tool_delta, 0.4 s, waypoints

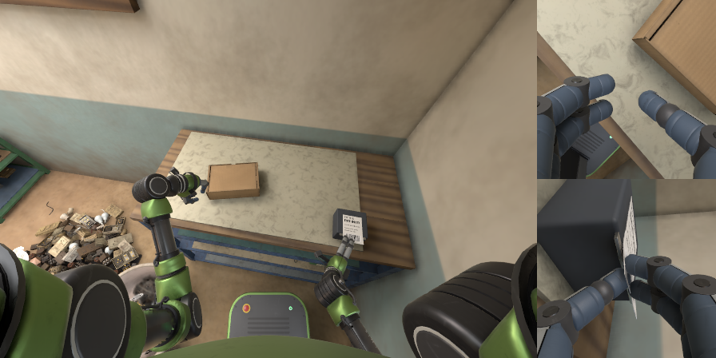R 300 791 243, 54 14 83, 8 -99 12, 0, tips 0 -5 145, 12 6 147, -12 8 146. L -272 698 399, 0 97 26, 76 -16 62, 19, tips 0 18 145, 12 -18 146, -12 -18 147. Base. Head 0 56. Camera 1740, 0 83 56, 100 0 0

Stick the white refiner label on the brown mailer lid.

R488549463507500500500t500512494i500490496m500490496 L500499500500500500501t500499500i500500500m500500499 B500500500 E501500
